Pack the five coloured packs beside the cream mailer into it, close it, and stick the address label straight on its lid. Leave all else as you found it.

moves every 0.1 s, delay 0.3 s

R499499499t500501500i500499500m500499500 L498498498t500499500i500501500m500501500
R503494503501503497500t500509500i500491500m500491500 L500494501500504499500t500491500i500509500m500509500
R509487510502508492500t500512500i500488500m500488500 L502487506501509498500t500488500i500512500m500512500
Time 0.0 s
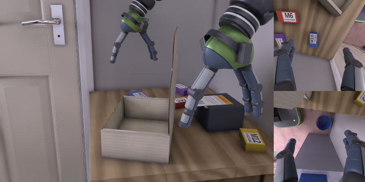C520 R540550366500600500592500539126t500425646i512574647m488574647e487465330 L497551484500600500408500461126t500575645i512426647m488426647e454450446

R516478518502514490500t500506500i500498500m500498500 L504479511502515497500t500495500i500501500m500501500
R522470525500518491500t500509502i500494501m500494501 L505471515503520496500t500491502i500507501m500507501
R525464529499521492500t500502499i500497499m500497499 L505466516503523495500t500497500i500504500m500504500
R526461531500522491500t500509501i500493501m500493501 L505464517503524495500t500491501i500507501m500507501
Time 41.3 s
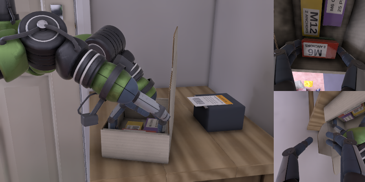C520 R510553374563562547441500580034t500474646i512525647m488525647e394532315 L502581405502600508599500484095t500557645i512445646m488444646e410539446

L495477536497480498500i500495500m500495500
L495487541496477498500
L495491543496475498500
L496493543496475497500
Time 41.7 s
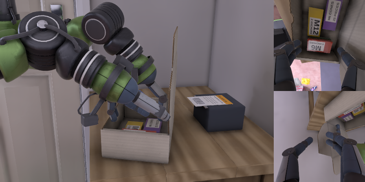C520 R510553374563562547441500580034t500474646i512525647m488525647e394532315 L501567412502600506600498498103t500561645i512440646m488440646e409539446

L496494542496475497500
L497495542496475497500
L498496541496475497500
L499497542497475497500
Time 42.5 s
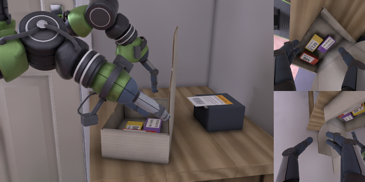C520 R510553374563562547441500580034t500474646i512525647m488525647e394532315 L499564437507600499588495548105t500562645i512439646m488439646e401539447

L502501542498475497500
L502501541498475498500
L502502541498475498500
L502502541498474498500
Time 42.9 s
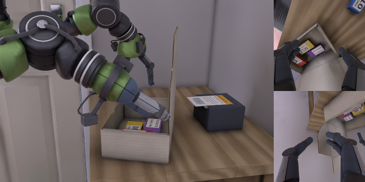C520 R510553374563562547441500580034t500474646i512525647m488525647e394532315 L499564450510599498571494570105t500562645i512439646m488439646e400539446

L501503540499474498500
L501504539499474499500
L500505538498474499500
L500505537498475499500
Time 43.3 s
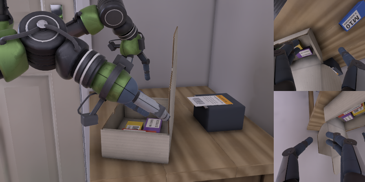C520 R510553374563562547441500580034t500474646i512525647m488525647e394532315 L500565463513599498549495587105t500562645i512439646m488439646e403539444

L500506535498475499500
L500508534499475499500
L501509532499474499500
L501510531499474499500
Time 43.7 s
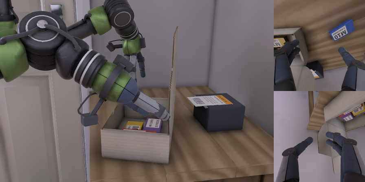C520 R510553374563562547441500580034t500474646i512525647m488525647e394532315 L500566475515599500522497597105t500562645i512439646m488439646e408539444

L501510530499474498500
L501511529499474498500
L500512527499475498500
L500511524499478499500
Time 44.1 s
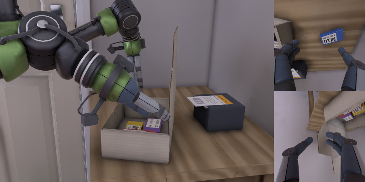C520 R510553374563562547441500580034t500474646i512525647m488525647e394532315 L500569485516599502494498600105t500562645i512439646m488439646e413539445

L500509519500482499500
L500505513500488500500
hold
hold
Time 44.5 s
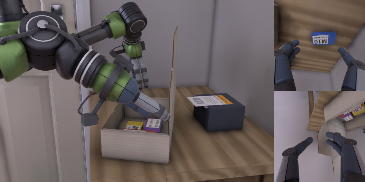C520 R510553375563562547441500580034t500474646i512525647m488525647e394532315 L501573493516599505469500595105t500562645i512439646m488439646e418539447

hold
hold
L499511500t500499500i500501500m500501500
L500522500t500495501i500504501m500504501
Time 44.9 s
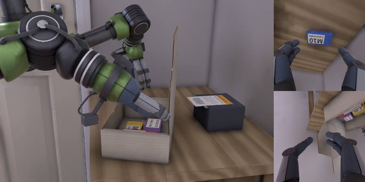C520 R510553375563562547441500580034t500474646i512525647m488525647e394532315 L501574496516599507461500592105t500562645i512439646m488439646e420539448

L499530500500499500500t500498500i500503500m500503500
L499532500t500496501i500503501m500503501
L499530500t500498500i500502500m500502500
L499527499t500489500i500510500m500510500
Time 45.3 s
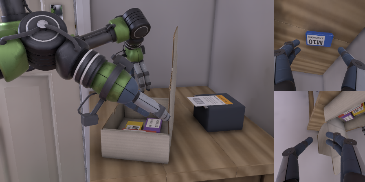C520 R510553375563562547441500580034t500474646i512525647m488525647e394532315 L501579496516599507461500592100t500559646i512442647m488442647e419539448

L499518499i500510499m500511499
Lt500499500i500500499m500500499
L499504500t500499500i500500501m500500501
Lt500494500i500503501m500503501
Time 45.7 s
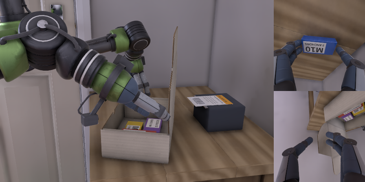C520 R510553375563562547441500580034t500474646i512525647m488525647e394532315 L501588496516599507460500592085t500551646i512449646m488449646e418539447

Lt500491500i500506501m500506501
L499500500t500490500i500509500m500509500
Lt500491500i500510500m500510500
Lt500491500i500510500
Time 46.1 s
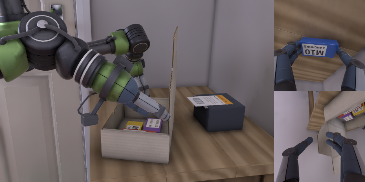C520 R510553374563562547441500580034t500474646i512525647m488525647e394532315 L501589496516599506460500592084t500549646i512448647m488448647e418539447

L499498500i500510500m500510500
L499486499
L500472496
L501460484500502500500
L502455469500504501500
L502456456499505501500
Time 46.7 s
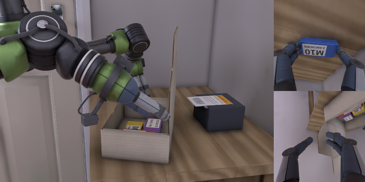C520 R510553375563562547441500580034t500474646i512525647m488525647e394532315 L501586496516599507460500592083t500549646i512449647m488449647e418539447

L502460447499507501500
L502465441499509501500
L504471438499511501500
L506478435499514500500
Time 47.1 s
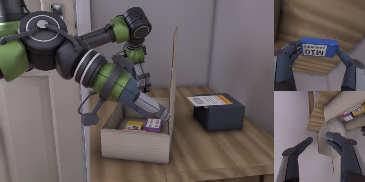C520 R510553375563562547441500580034t500474646i512525647m488525647e394532315 L502573484515599506464500593083t500549646i512449647m488449647e418539446

L508484434499516499500
L507490432500519498500
L505495432500521498500
L502501432500522498500
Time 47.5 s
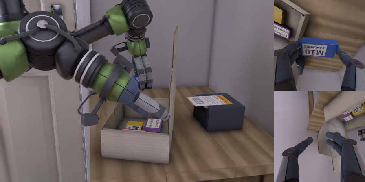C520 R510553375563562547441500580034t500474646i512525647m488525647e394532315 L505565462516599503480500598083t500549646i512449647m488449647e418539445

L498504434499522499500
L496506442499520500500
L494506453499516500500
L496505470499511500500
